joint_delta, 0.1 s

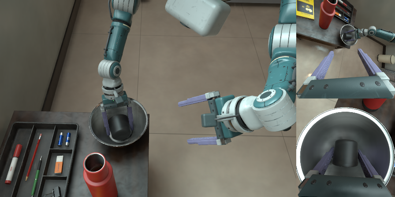R joints -27 1 13 82 32 -35 132, 190 -234 32, 42 12 -90, 27 -96 0, 72. L joints 50 -3 -30 57 61 -105 152, 334 -40 321, -36 -51 -78, -80 -26 54, 80. Torso joints 407. Camera 680 -139 876, -60 0 -80, -2 100 2

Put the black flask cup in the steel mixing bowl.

R501501500496502502498508
